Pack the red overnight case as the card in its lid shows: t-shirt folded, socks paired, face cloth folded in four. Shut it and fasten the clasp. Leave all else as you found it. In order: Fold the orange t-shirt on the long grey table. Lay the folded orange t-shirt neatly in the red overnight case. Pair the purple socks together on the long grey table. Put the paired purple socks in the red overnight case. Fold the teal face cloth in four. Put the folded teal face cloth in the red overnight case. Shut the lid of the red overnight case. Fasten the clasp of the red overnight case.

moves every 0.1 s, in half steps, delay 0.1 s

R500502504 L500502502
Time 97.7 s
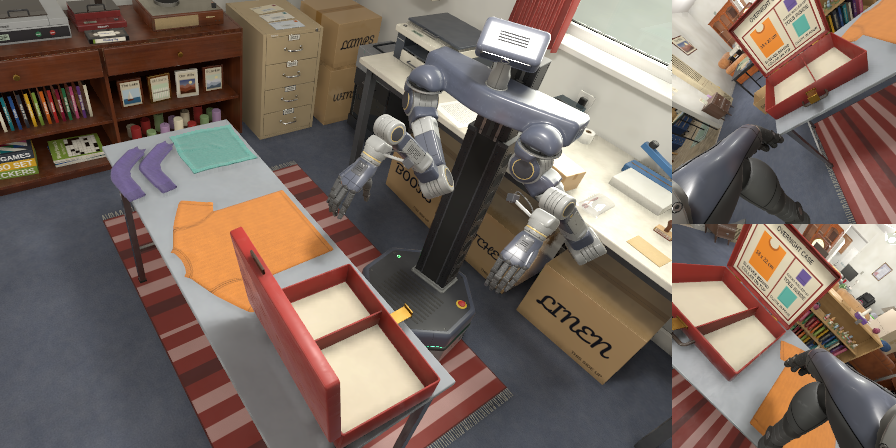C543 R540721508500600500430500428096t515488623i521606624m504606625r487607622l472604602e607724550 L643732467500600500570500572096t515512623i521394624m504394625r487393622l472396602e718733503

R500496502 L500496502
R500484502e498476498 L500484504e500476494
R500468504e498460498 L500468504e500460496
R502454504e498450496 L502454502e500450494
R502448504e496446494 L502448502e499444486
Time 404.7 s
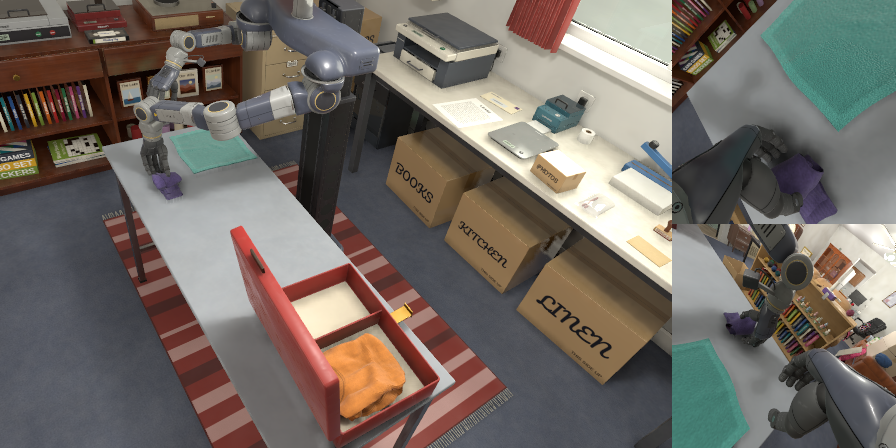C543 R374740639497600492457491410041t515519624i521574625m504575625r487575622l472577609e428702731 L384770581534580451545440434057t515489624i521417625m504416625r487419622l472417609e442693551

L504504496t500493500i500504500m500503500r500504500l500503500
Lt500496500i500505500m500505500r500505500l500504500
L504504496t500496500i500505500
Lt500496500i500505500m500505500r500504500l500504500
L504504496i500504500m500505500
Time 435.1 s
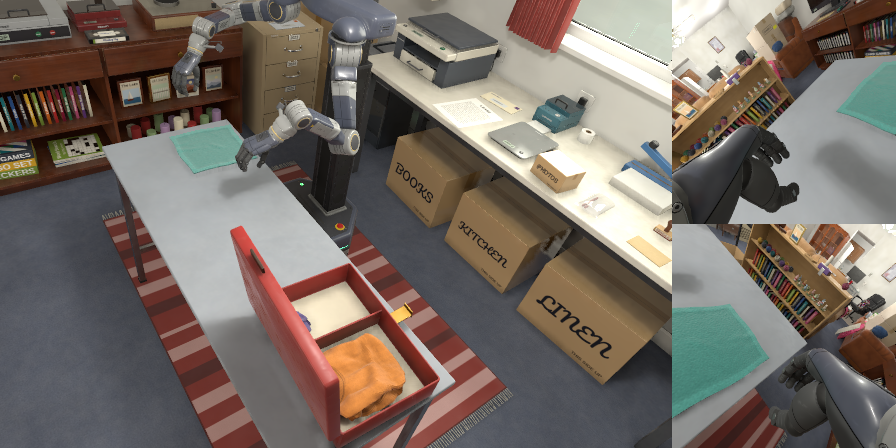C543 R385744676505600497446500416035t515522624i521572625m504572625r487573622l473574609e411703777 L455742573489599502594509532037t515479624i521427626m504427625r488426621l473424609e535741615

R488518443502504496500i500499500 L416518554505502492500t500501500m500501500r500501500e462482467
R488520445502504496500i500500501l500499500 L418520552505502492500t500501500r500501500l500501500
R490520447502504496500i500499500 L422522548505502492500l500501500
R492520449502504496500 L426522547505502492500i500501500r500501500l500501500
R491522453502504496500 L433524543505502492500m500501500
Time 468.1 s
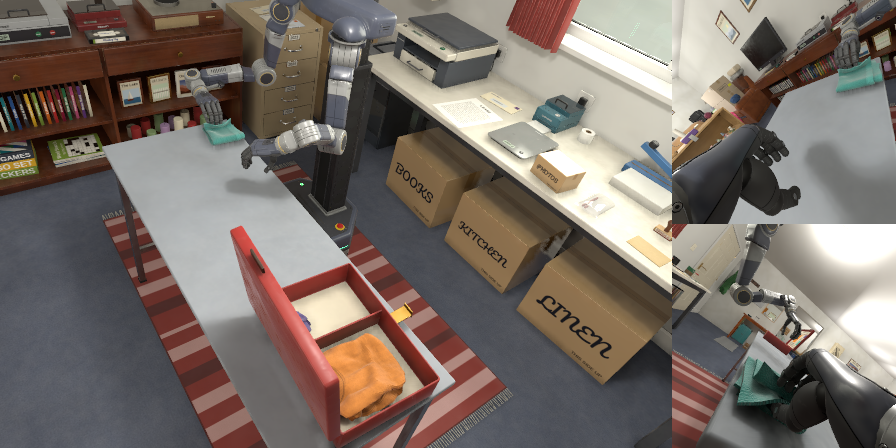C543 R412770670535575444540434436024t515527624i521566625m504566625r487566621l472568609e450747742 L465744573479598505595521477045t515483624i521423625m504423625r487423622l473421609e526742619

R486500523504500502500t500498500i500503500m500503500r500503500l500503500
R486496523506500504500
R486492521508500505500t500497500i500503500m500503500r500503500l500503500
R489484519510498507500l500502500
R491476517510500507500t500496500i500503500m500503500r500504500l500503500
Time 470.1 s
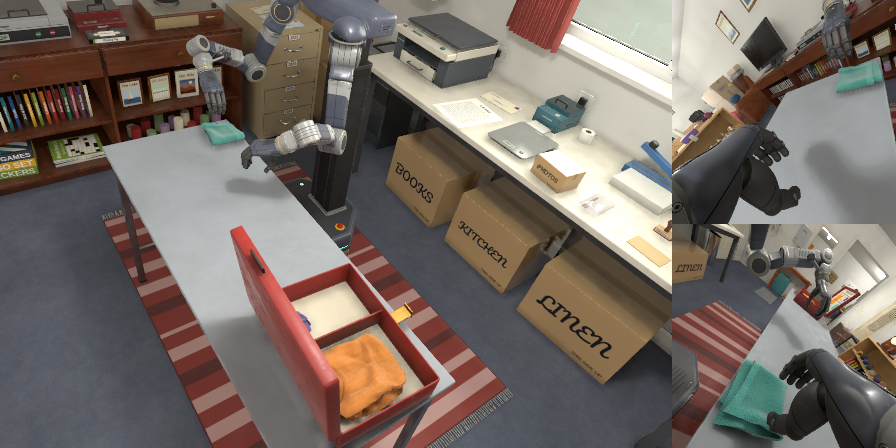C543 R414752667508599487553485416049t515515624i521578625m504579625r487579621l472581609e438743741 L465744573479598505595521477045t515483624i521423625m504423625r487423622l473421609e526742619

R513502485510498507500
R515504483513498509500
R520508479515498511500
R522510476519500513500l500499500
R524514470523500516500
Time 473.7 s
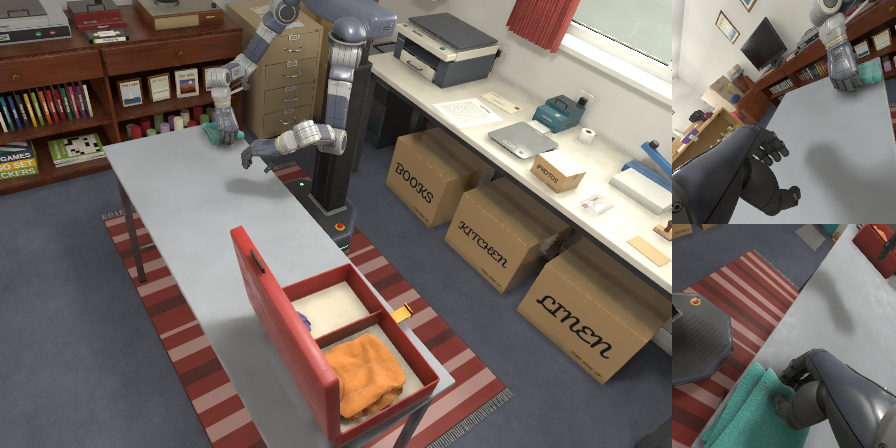C543 R426773653482594527553533422013t516537621i521563624m504567624r487564621l472566609e431739730 L465744573479598505595521477045t515483624i521423625m504423625r487423622l473421609e526742618

R498504506500500500500t500505499i500496499m500498500r500498500l500498500
R500504506506500504500t500506498i499495499m500497500r500497500l500497500
R500504504510500507500r500497500
R500504504510500507500
R500504504511500509500t501507498i500495499m500498499r500498500l501498500
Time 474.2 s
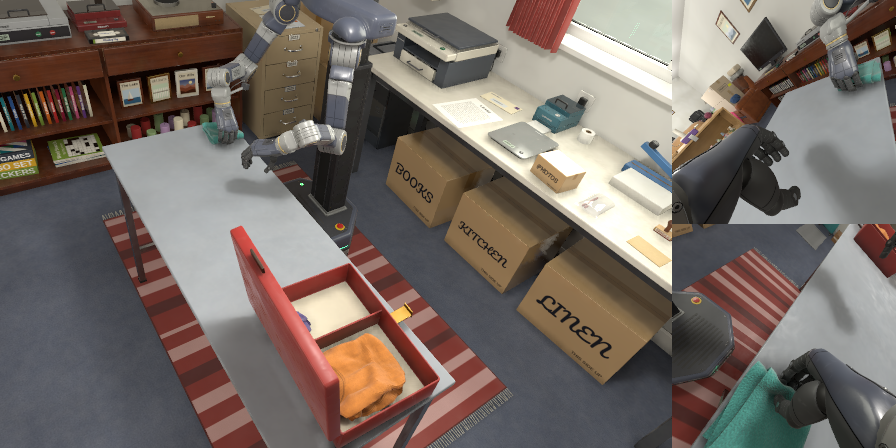C543 R425774653479593530553537423009t516538622i520561624m504564625r487561621l472563609e429739728 L465744573479598505595521477045t515483624i521423625m504423625r487423622l473421609e526742618

R500504504513500509500i500495499
hold
Ri500495499m500498500r500499500
R500502502500500500500t501508498
Rr500499500
Rt501509497i500495498m500498499r500498500l500499500
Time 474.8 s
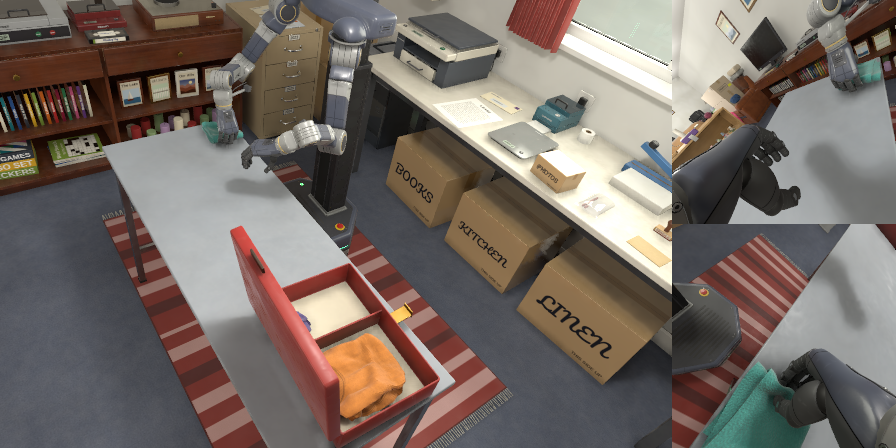C543 R425774654475590537551545426008t516538623i521560625m504562624r487559622l473560609e428737726 L465744573479598505595521477045t515483624i521423625m504423625r487423622l473421609e526742618

Rt501509497i500494498m500497499l500498500
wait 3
R500498502t500509497
R500492502500502500500
R498486502
R498482502
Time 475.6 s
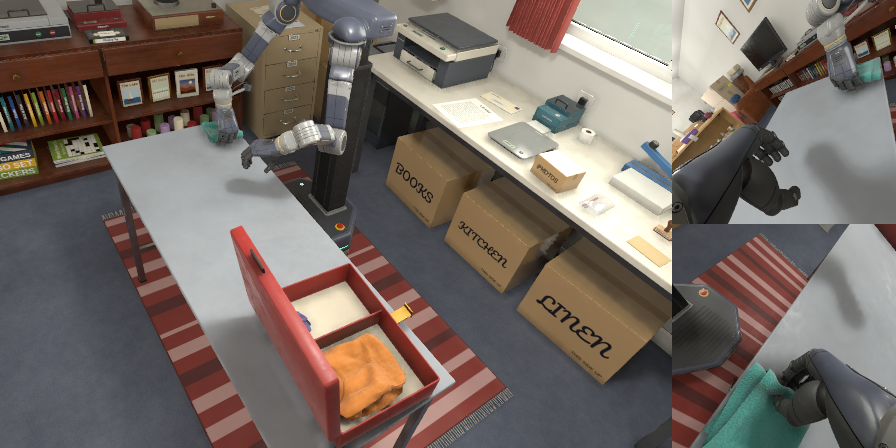C543 R425772654475590537550545426008t516538623i521560625m504562624r487558622l473559609e427737725 L465744573479598505595521477045t515483624i521423625m504423625r487423622l473421609e526742618

R498478502498502500500
R498474500498504500500
R496470500498506500500
R496466500498506498500
R492462501496508498500
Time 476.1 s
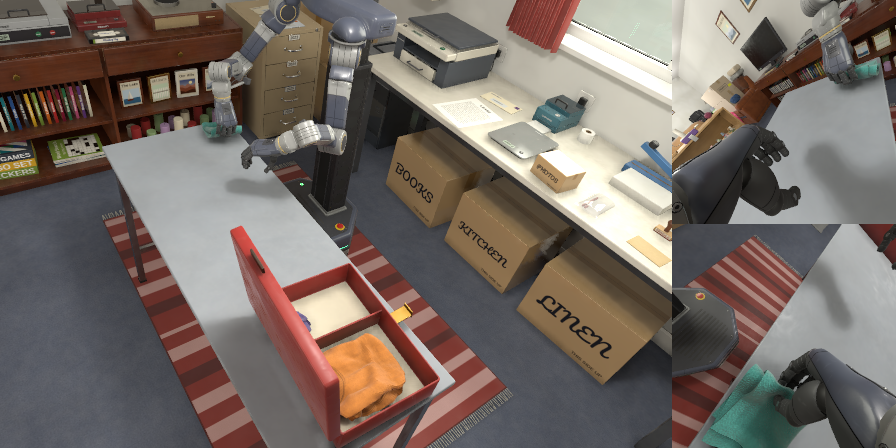C543 R424764653477590537548543423008t516538623i521560625m504562624r487558622l473559609e425735724 L465744573479598505595521477045t515483624i521423625m504423625r487423622l473421609e526742618

R488458503496512498500
R486456505496512498500
R484454505494512498500
R484456505494514498500
R483462507494518498500
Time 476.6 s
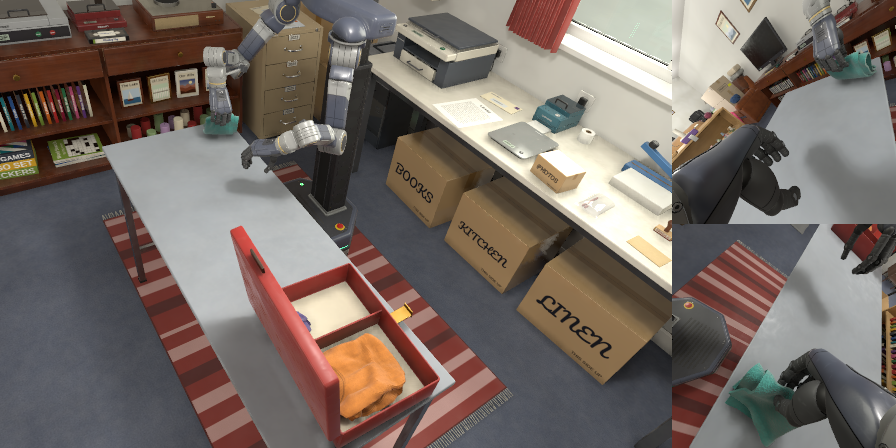C543 R420751654484592535539538416008t515538623i521560625m504562624r487558622l473559609e422732723 L465744573479598505595521477045t515483624i521423625m504423625r487423622l473421609e526742618

R485466507494520498500
R485470509494520498500
R487474509496520500500
R489478509496518500500
R489482507496514500500r500499500
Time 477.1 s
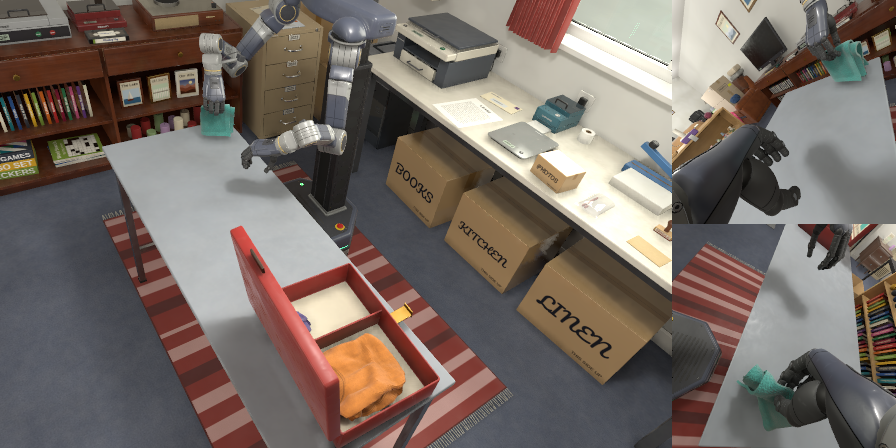C543 R417743655491594532523533409008t515538623i521560625m504562624r487558622l473559609e421731723 L465744573479598505595521477045t515483624i521423625m504423625r487423622l473421609e526742618

R491486507496512500500
R494488506498510500500
R496492506498508498500
R498496504
hold
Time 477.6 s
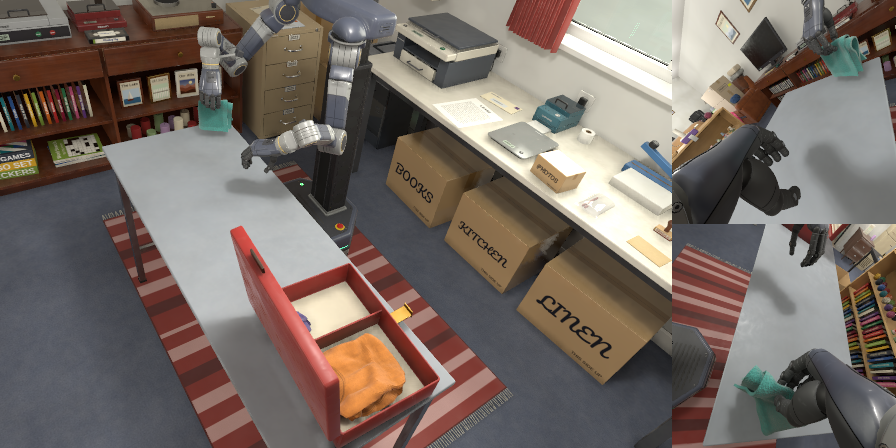C543 R415740656495595531516531406008t514539623i521560625m504562624r487558622l473559609e420731724 L465744573479598505595521477045t515483624i521423625m504423625r487423622l473421609e526742618

hold
hold
hold
hold
hold
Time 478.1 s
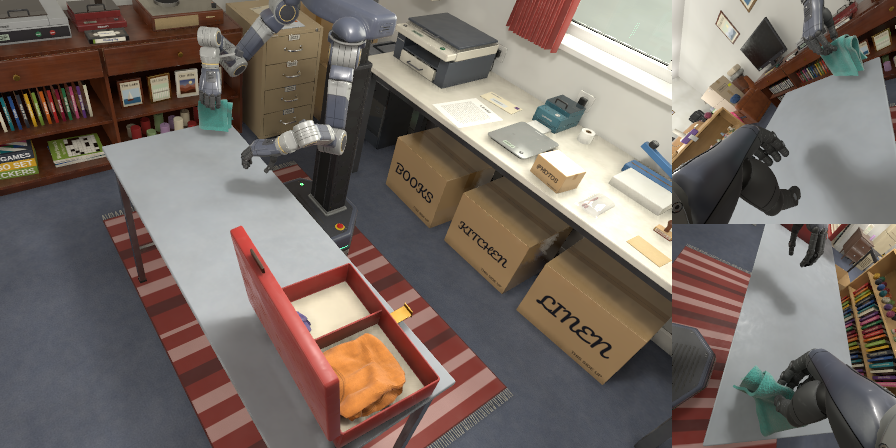C543 R415740656495595531516531406008t514539623i521560625m504562624r487558622l473559609e420731724 L465744573479598505595521477045t515483624i521423625m504423625r487423622l473421609e526742618

hold
hold
hold
hold
hold
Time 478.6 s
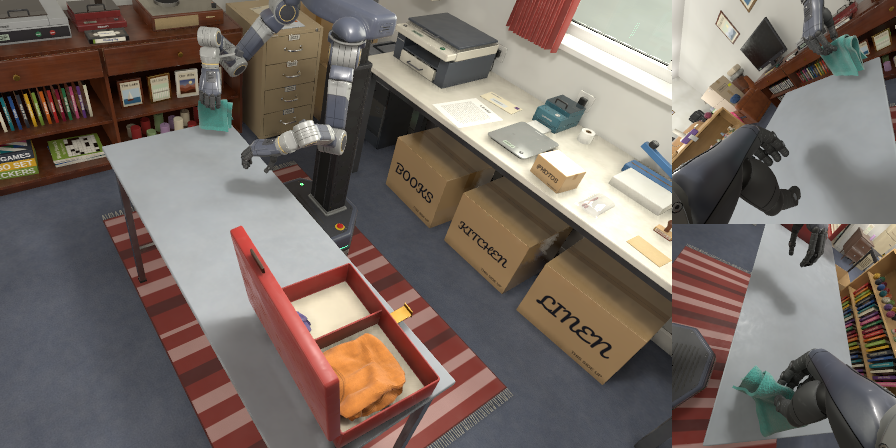C543 R415740656495595531516531406008t514539623i521560625m504562624r487558622l473559609e420731724 L465744573479598505595521477045t515483624i521423625m504423625r487423622l473421609e526742618

hold
hold
hold
hold
hold
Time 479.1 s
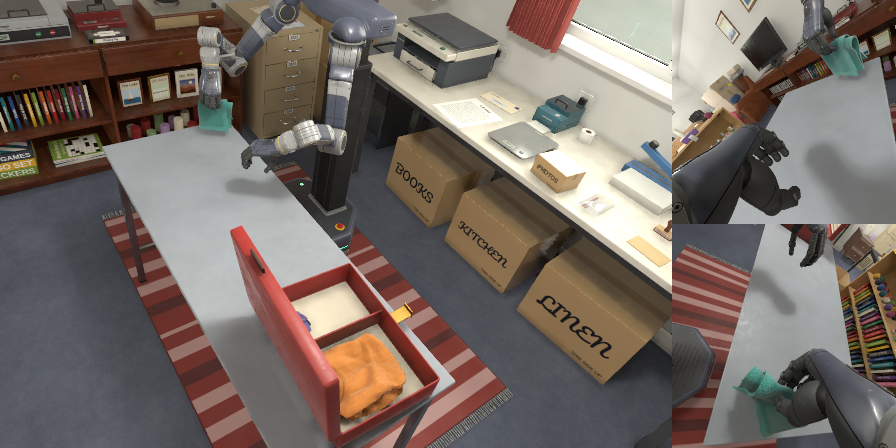C543 R415740656495595531516531406008t514539623i521560625m504562624r487558622l473559609e420731724 L465744573479598505595521477045t515483624i521423625m504423625r487423622l473421609e526742618

hold
hold
R500502504498504502500
R497502508498510502500 L502500506500498498500
R497502510498512500500e495498508 L503500508500496498500
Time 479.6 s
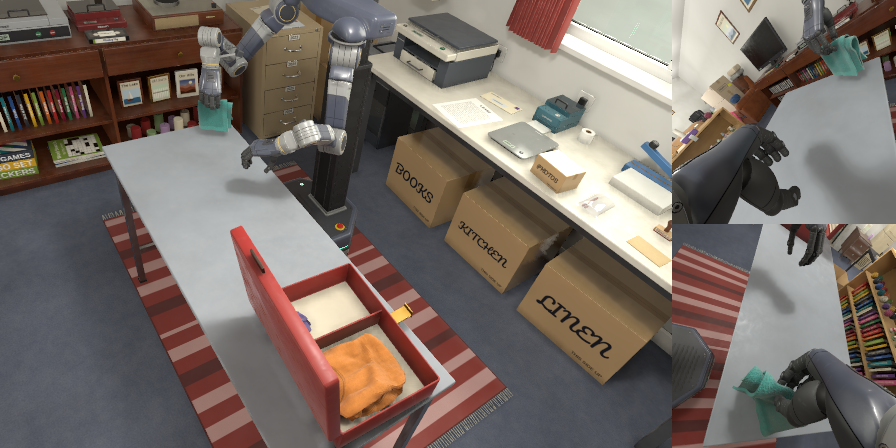C543 R415740657495595530513530406008t514539623i521560625m504562624r487558622l473559609e421732724 L465744573480598505595521478045t515483624i521423625m504423625r487423622l473421609e526743619

R495502510496512500500 L503502508500496500500
R495502510496514500500 L505502508500494500500
R495502512496516500500 L505500508500494500500
R493502514496518502500 L505500508498492500500
R493502516496520502500 L505502512498492498500
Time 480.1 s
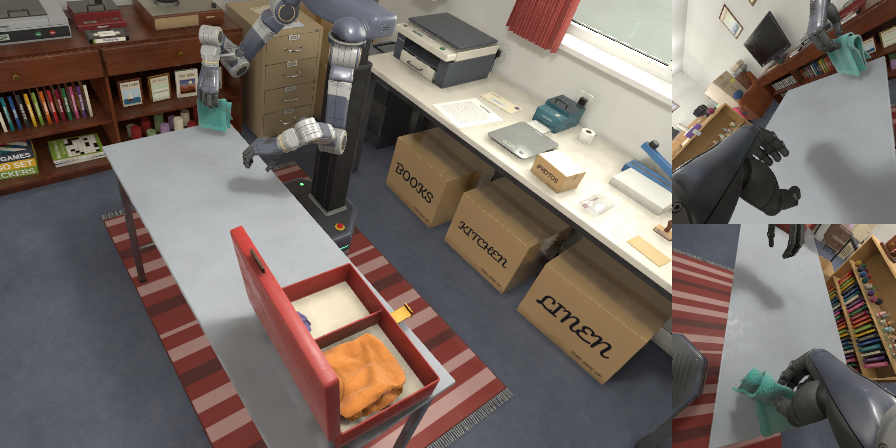C543 R413740659499596527499527404008t514539623i521560625m504562624r487558622l473559609e422734728 L466744575480598504596520483045t515483624i521423625m504423625r487423622l473421609e527744622

R493502518494524502500 L505500514500492498500
R491502517494528502500 L505500514500490498500
R493504520494530502500 L507502517500488498500
R493504520492530501500 L507500519500488498500
R493504520492532501500 L507500519500488498500
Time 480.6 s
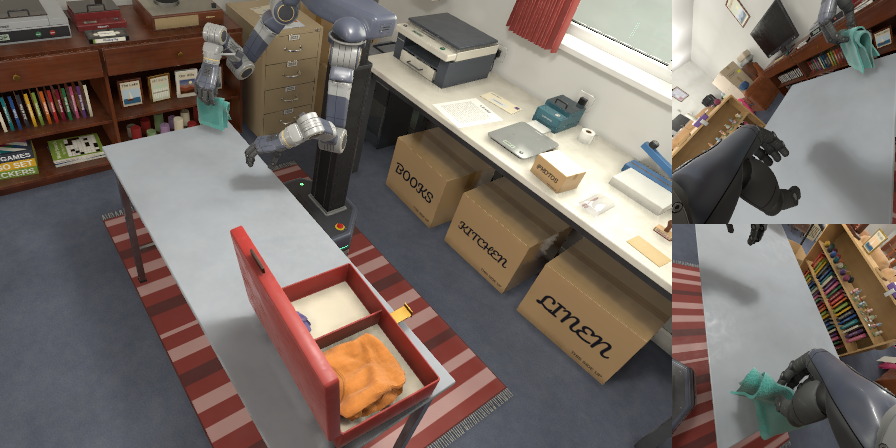C543 R411741663505598520473521406008t514539623i521560625m504562624r487558622l473559609e428738732 L467744579482598502598518493045t515483624i521423625m504423625r487423622l473421609e527746627

R493504520494534502500 L505502520498488498500
R493504520494534502500 L505502520500488498500
R495504520494534504500 L505500520500490498500
R499506520496534504500 L505502520500490498500
R501506520498532504500 L505502520500490498500
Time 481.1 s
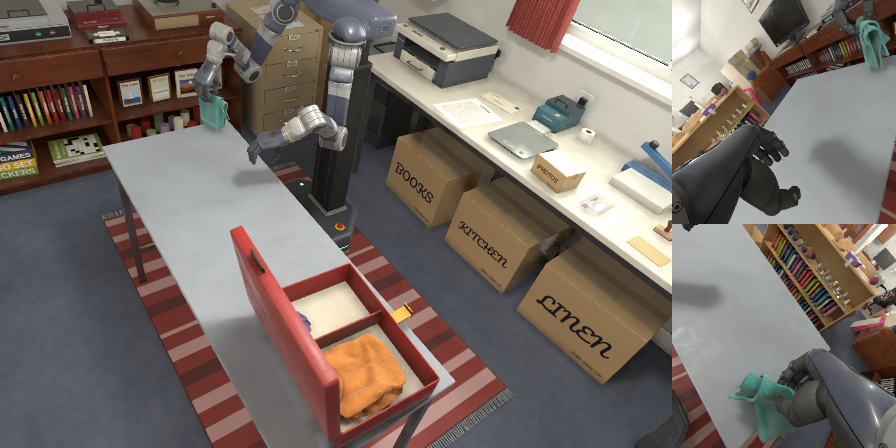C543 R409741668508599512444515418007t513539623i521560625m504562625r487558622l473559609e436743735 L468744584484599500599516504045t515483624i521423625m504423625r487423622l473421609e528748634

R501506520498530504500 L503502518500492498500
R503504518496528504500 L503502518500492500500
R503504516498526504500 L503502518500492500500
R503506514498524502500 L503500516500494498500
R505504512498520502500 L501500512500494498500
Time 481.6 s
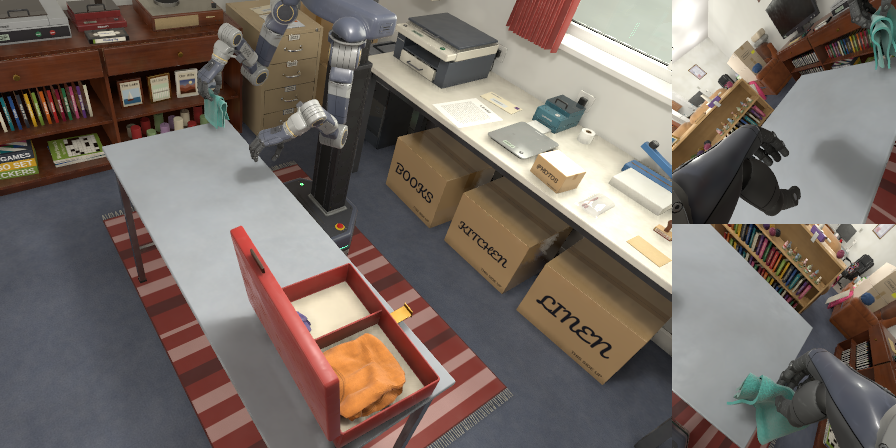C543 R409742672508599508424511436007t513539623i521560625m504562625r487558622l473559609e442745736 L469744588485599499598515511045t515483624i521423625m504423625r487423622l473421609e528749640

R505504512498516502500 L499502512500494498500
R503504510498514502500 L501502510
R503504508500512502500 L501502510500496500500
R504504506500510502500 L501502508
R504504506500510500500 L501502508500498500500
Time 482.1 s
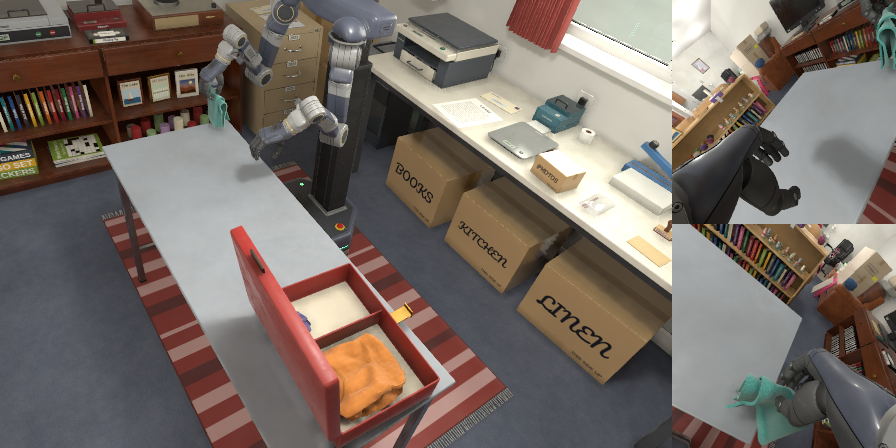C543 R410743674507600505416509446007t513539623i521560625m504562625r487558622l473559609e446747737 L469744591486599498598514515045t515483624i521423625m504423625r487423622l473421609e528749642

R502502506
hold
hold
hold
hold
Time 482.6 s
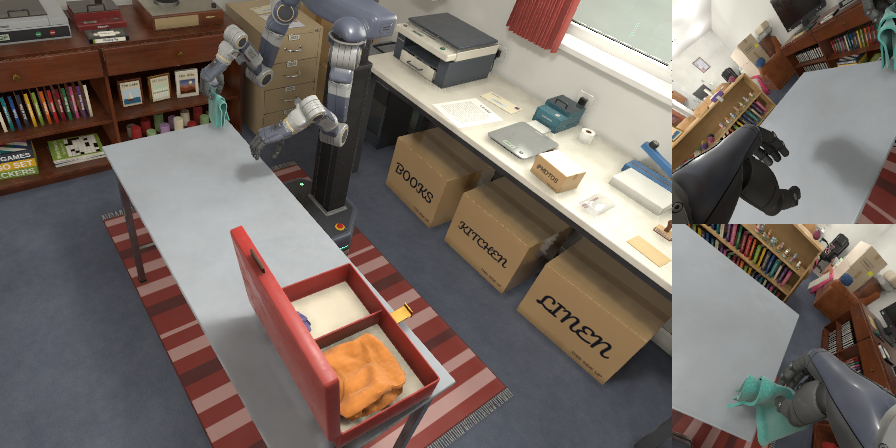C543 R410743675508600505415509448007t513539623i521560625m504562625r487558622l473559609e446747737 L469744591486599498598514516045t515483624i521423625m504423625r487423622l473421609e528750643

hold
R502504500 L502502500
hold
hold
hold
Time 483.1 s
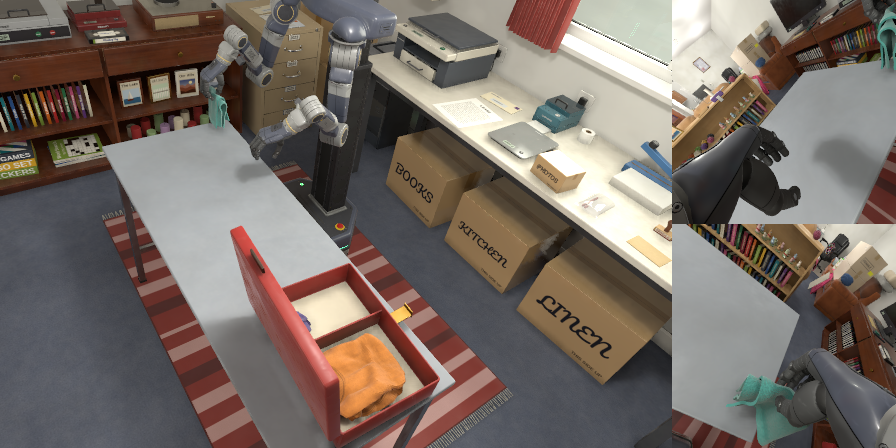C543 R410743675508600505415509448007t513539623i521560625m504562625r487558622l473559609e446747737 L469745591486599498598514516045t515483624i521423625m504423625r487423622l473421609e528750643

R502500502 L502500502
R502492502e492488501 L502492502e503488492
R502478502e492472503 L502476502e503474492
R502462502e490460499 L502462500e501462490
R502452502e484454495 L500452502e499458486
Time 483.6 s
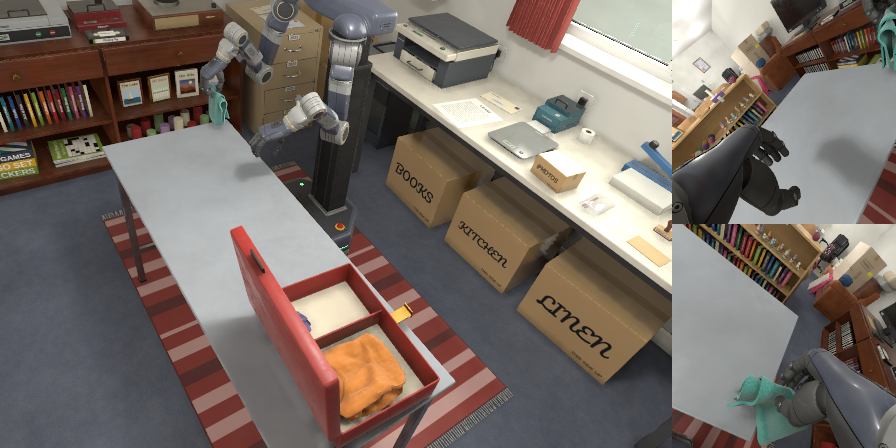C543 R410738675508600505415509448007t513539623i521560625m504562625r487558622l473559609e445742737 L469739591486599498598514516045t515483624i521423625m504423625r487423622l473421609e529745642

R502452502e484452495 L500452502e499456486
R500456502e488454497 L500456502e499456490
R500458502e490454497 L502458502e499456492
R502460502e494456500 L502462502e498458496
R502470500e504460502 L502472500e500458504
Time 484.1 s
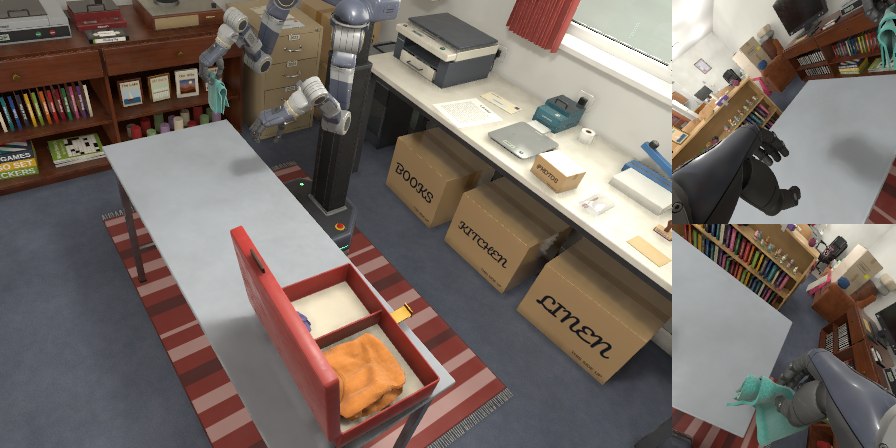C543 R410725675508600505415509448007t513539623i521560625m504562625r487558622l473559609e444729737 L469726591486599498598514516045t515483624i521423625m504423625r487423622l473421609e529733641

Re506474504 L502488500e502474504
R500500502 L502498502
hold
hold
R502500502498500502500
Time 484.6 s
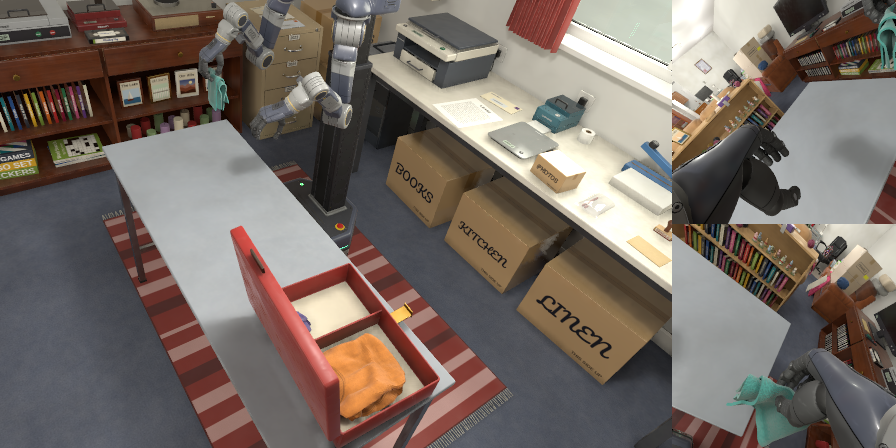C543 R410723675508600505415509448007t513539623i521560625m504562625r487558622l473559609e446726737 L469725591486599498598514516045t515483624i521423625m504423625r487423622l473421609e529729643

hold
hold
B500503500
B501508500
B501513500
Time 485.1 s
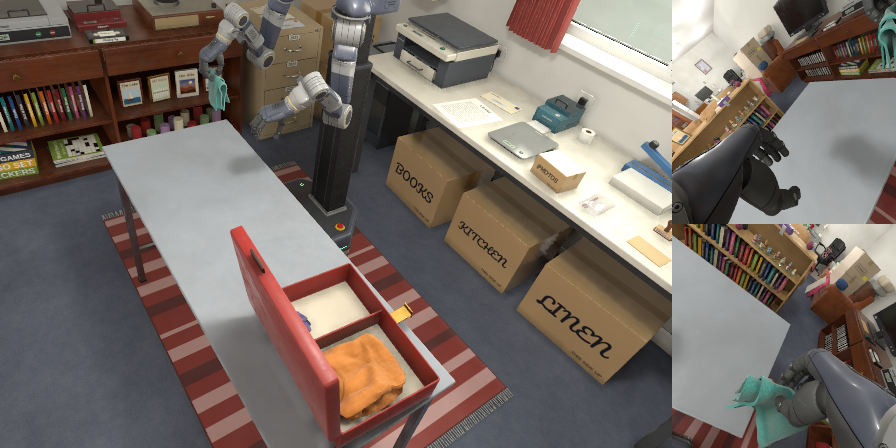C543 R411723674507600504415508448007t513539623i521560625m504562625r487558622l473559609e447727736 L469724590486599498598514516045t515483624i521423625m504423625r487423622l473421609e530729642

B501517500
B502521499
B502525499
B502528499
B502532500
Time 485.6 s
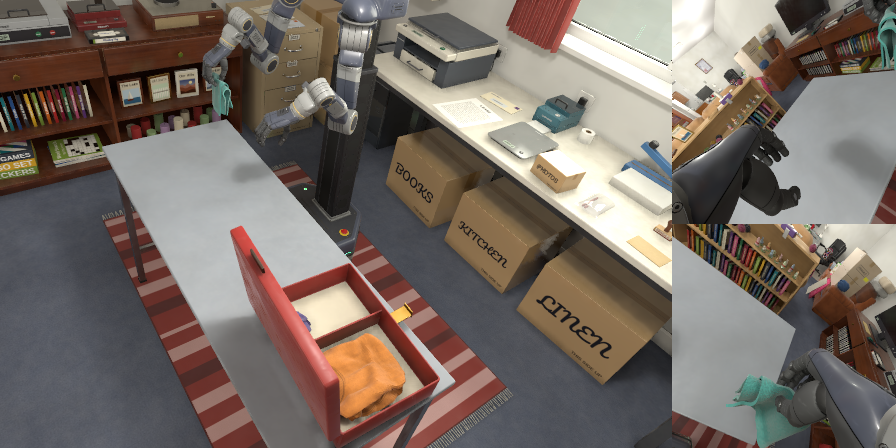C543 R417723663507600504415508448007t513539623i521560625m504562625r487558622l473559609e454727726 L475724579486599498598514516045t515483624i521423625m504423625r487423622l473421609e536729631

B503537500
B503541499
B504544499
B504547499
B504550499
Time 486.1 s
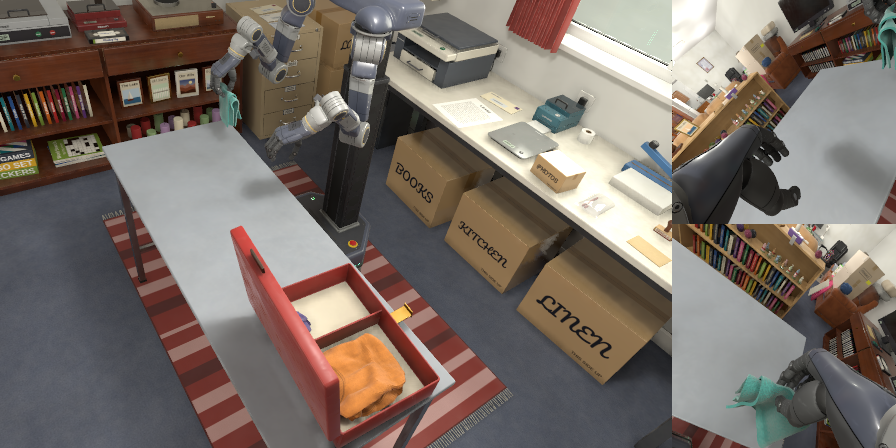C543 R428723643507600504415508448007t513539623i521560625m504562625r487558622l473559609e465727706 L487724559486599498598514515045t515483624i521423625m504423625r487423622l473421609e547729611

B504554499
B504557499
B505559499
B505561499
B505563499
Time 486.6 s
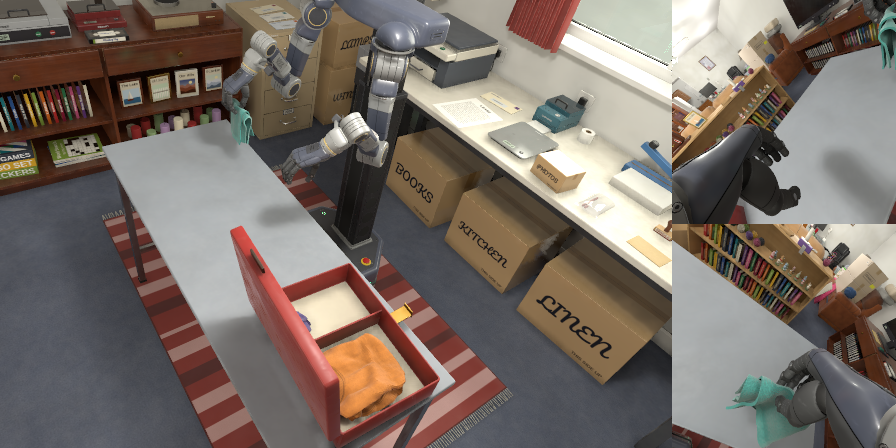C543 R444723616507600504415508449007t513539623i521560625m504562625r487558622l473559609e481727679 L502724532486599498598514515045t515483624i521423625m504423625r487423622l473421609e562729583

B505565499
B505567499
B505569498
B506570498
B506570499
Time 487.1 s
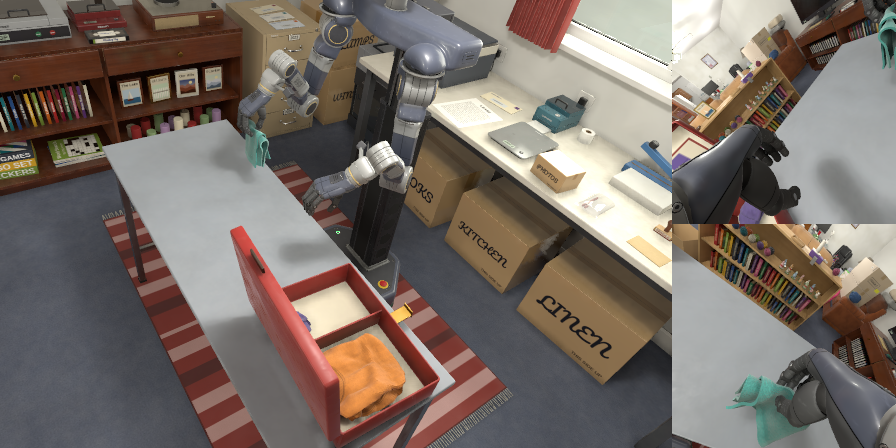C543 R463723584507600504414508449007t513539623i521560625m504562625r487558622l473559609e500727647 L520724500486599498598514514045t515483624i521423625m504423625r487423622l473421609e581729551

B506570499
B505571499
B505571499
B505571499
B506571498
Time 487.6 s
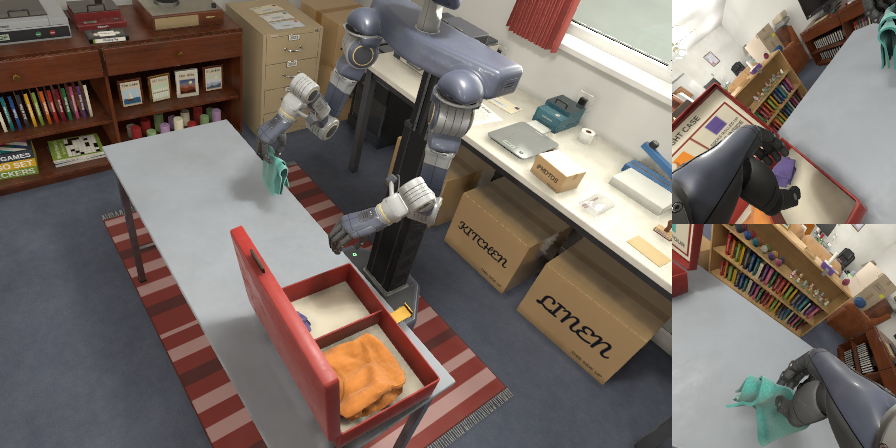C543 R482723550507600504414508449007t513539623i521560625m504562625r487558622l473559609e519727613 L539724466486599498598514514045t515483624i521423625m504423625r487423622l473421609e600729516

B506570498
B506568499
B505567499
B505566499
B505564499
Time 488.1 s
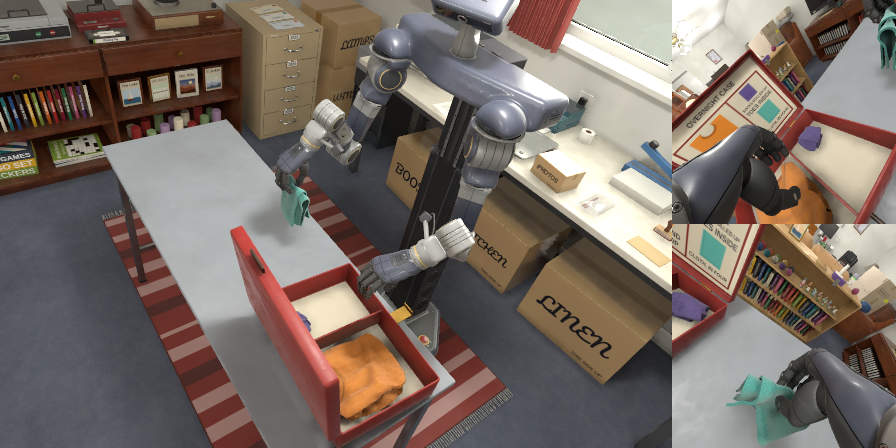C543 R500723518507600504414508450007t513539623i521560625m504562625r487558622l473559609e538727580 L557724433486599499598514513045t515483624i521423625m504423625r487423622l473421609e618729483

B505562499
B505560499
B504557499
B504554499
B504551499
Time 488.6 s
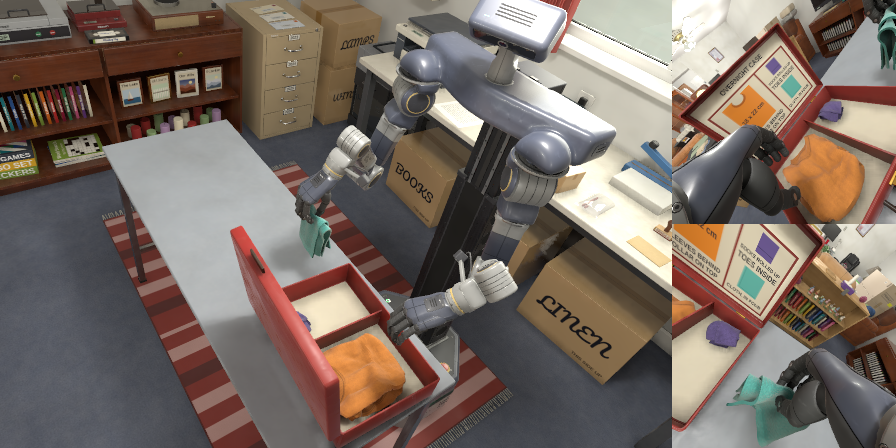C543 R516723489507600504414508450007t513539623i521560625m504562625r487558622l473559609e554727552 L572725404486599499598514513045t515483624i521423625m504423625r487423622l473421609e633729455

B504548499
B504545499
B503541499
B503538499
B503534499
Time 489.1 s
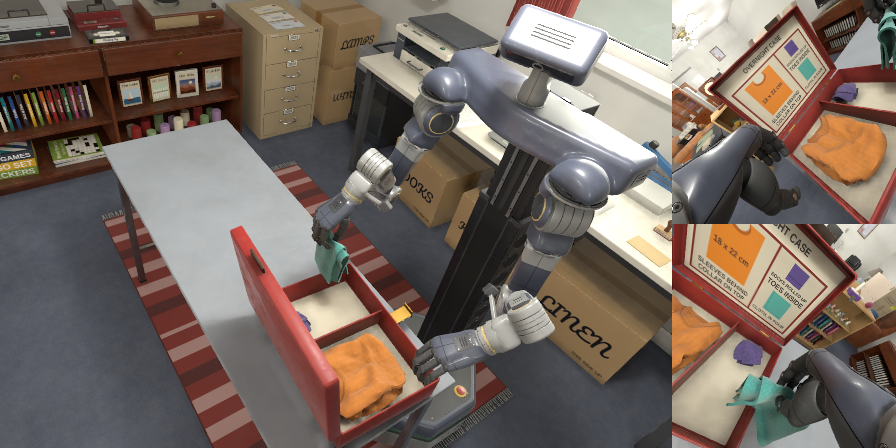C543 R527723468507600504413508451007t513539623i521560625m504562625r487558622l473559609e565727530 L583725383486599499598514513045t515483624i521423625m504423625r487423622l473421609e644729433

B502530500
B501525500
B502521499
B502517499
B501514500
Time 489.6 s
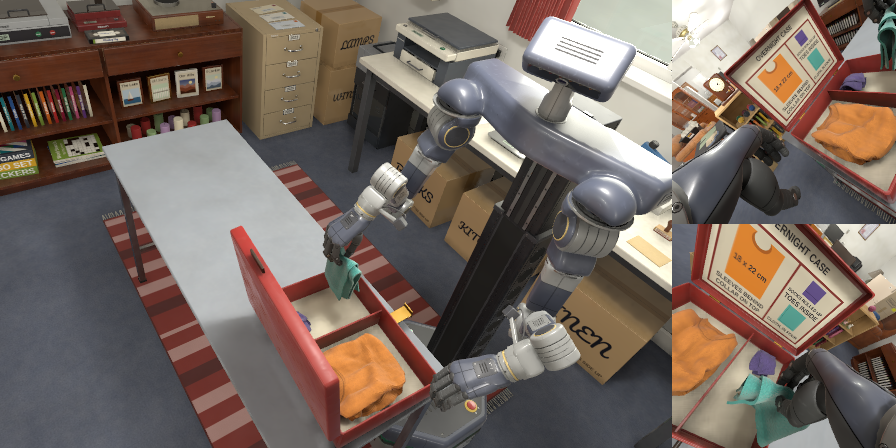C543 R533723457507600504413508451007t513539623i521560625m504562625r487558622l473559609e572727519 L589724371486599499598514513045t515483624i521423625m504423625r487423622l473421609e651729421

B500509500
B500504500
hold
hold
hold
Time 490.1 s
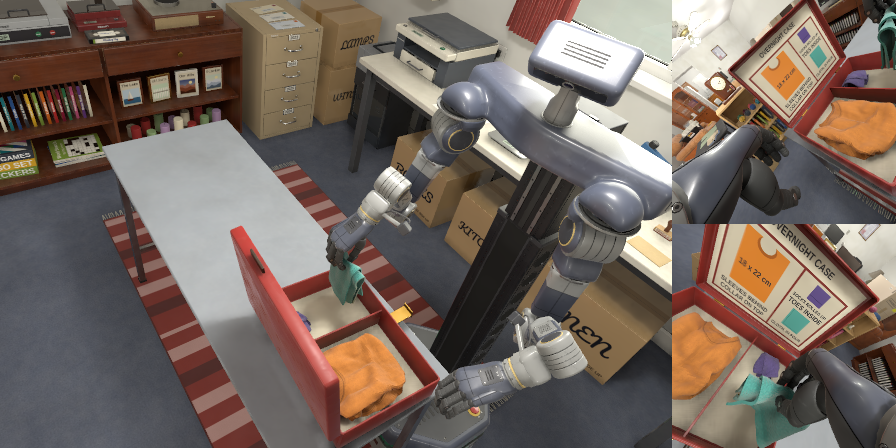C543 R534723455507600504413508451007t513539623i521560625m504562625r487558622l473559609e573727517 L590724370486599499598514513045t515483624i521423625m504423625r487423622l473421609e652729419

hold
hold
hold
hold
hold
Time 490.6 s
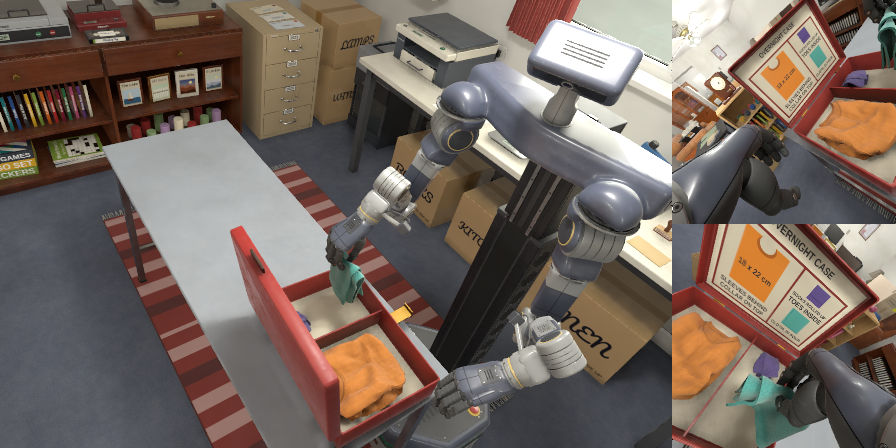C543 R535723455507600504413508451007t513539623i521560625m504562625r487558622l473559609e573727517 L590724369486599499598514513045t515483624i521423625m504423625r487423622l473421609e652729419

hold
hold
hold
hold
hold
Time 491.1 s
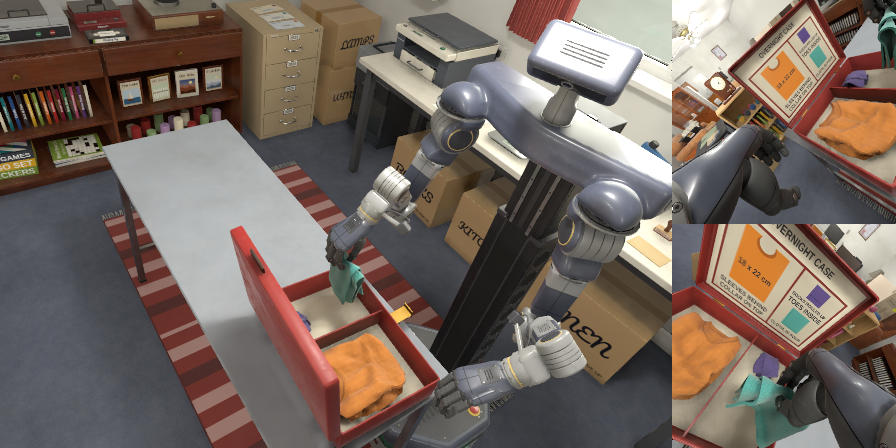C543 R534723455507600504413508451007t513539623i521560625m504562625r487558622l473559609e573727517 L590724369486599499598514513045t515483624i521423625m504423625r487423622l473421609e652729419

hold
hold
hold
hold
hold
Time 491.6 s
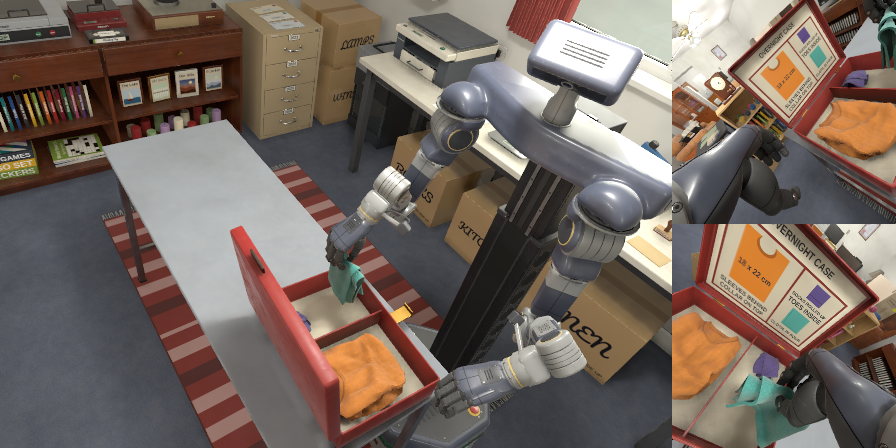C543 R534723455507600504413508451007t513539623i521560625m504562625r487558622l473559609e573727517 L590724369486599499598514513045t515483624i521423625m504423625r487423622l473421609e652729419

hold
hold
hold
R504506502
R506510502
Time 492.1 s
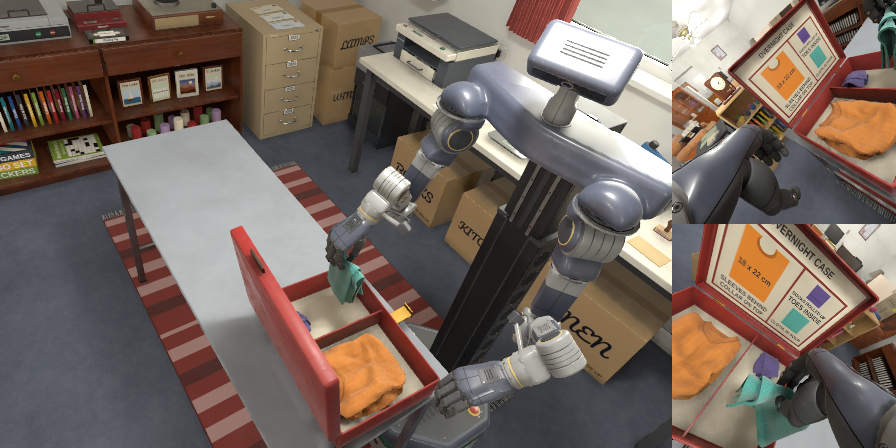C543 R535724455507600504413508451007t513539623i521560625m504562625r487558622l473559609e573727517 L590724369486599499598514513045t515483624i521423625m504423625r487423622l473421609e652729419

R506512500500498500500
R506514500
R508516503
R508518503500498498500
R510524501
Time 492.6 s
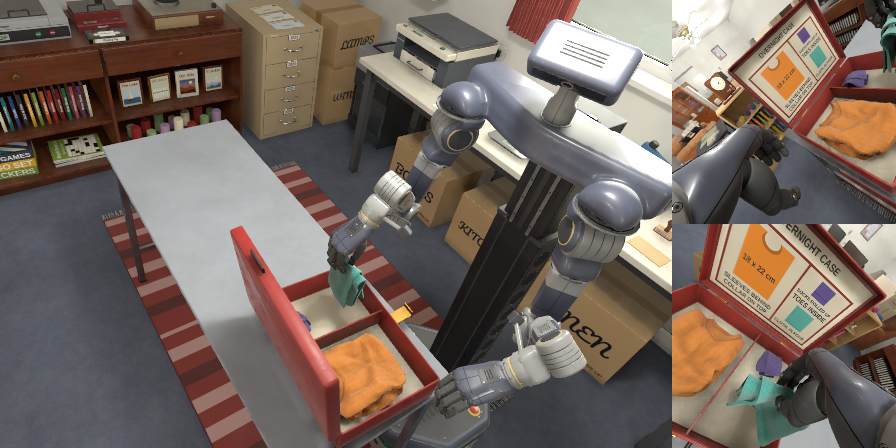C543 R536727455508600505414509449007t513539623i521560625m504562625r487558622l473559609e578728518 L590724369486599499598514513045t515483624i521423625m504423625r487423622l473421609e652729419

R510528501502498498500
R508530503502498498500
R508532505502498496500
R508536505502498494500
R506536504505500492500
